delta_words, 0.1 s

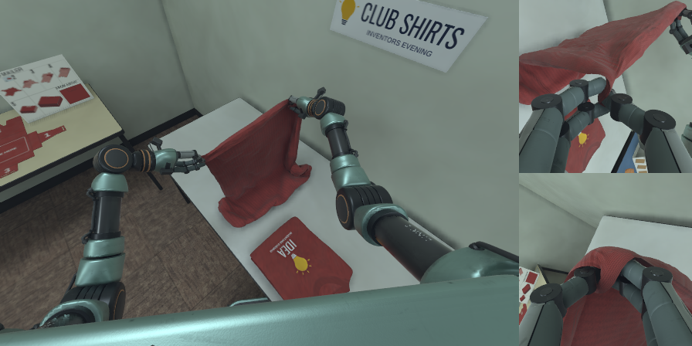R 139 518 709, -32 50 80, 74 66 -12, 0, tips 0 -7 146, 12 2 147, -12 4 147. L -192 518 415, 68 57 46, 60 -79 9, 0, tips 0 2 145, 12 -7 147, -12 0 145. Base. Head -6 54. Camera 929, 0 82 58, 100 0 0

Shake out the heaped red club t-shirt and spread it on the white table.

R right 3 up 1 near 2 tipaway 0t500531479i500474484m500475485 L right 2 up 2 near 3 tipaway 0t500470479i500526485m500519488 B515511500
